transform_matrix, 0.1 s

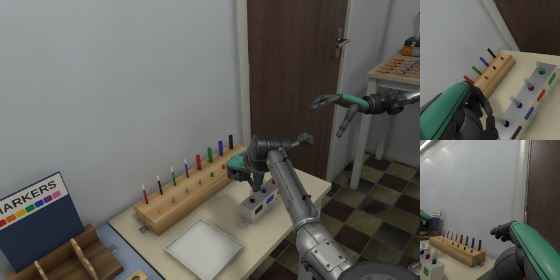R 488 -127 141, 31 79 -53, 69 19 70, 96, tips 15 -12 123, 21 106 124, 4 106 125, -13 107 122, -28 104 102. L 508 238 102, 8 -4 -100, -92 38 -9, 0, tips 17 -36 106, 19 -53 108, 6 -43 72, -10 -40 64, -22 -40 58. Base. Camera 114 709 610, 64 -57 -51, -70 -70 -10
right matrix: -0.651 0.692 0.311 0.488 0.580 0.191 0.792 -0.127 0.489 0.696 -0.526 0.141; gripper: 0.096; thumb: 0.015 -0.012 0.123; index: 0.021 0.106 0.124; middle: 0.004 0.106 0.125; ring: -0.013 0.107 0.122; little: -0.028 0.104 0.102
left matrix: -0.385 -0.920 0.076 0.508 -0.923 0.383 -0.039 0.238 0.007 -0.085 -0.996 0.102; gripper: 0.000; thumb: 0.017 -0.036 0.106; index: 0.019 -0.053 0.108; middle: 0.006 -0.043 0.072; ring: -0.010 -0.040 0.064; little: -0.022 -0.040 0.058
base: 0.000 0.000 0.000

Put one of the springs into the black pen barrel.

right matrix: -0.652 0.692 0.311 0.488 0.580 0.191 0.791 -0.127 0.488 0.696 -0.526 0.141
left matrix: -0.385 -0.920 0.075 0.508 -0.923 0.383 -0.039 0.237 0.007 -0.085 -0.996 0.100; index: 0.019 -0.052 0.108; little: -0.021 -0.040 0.058
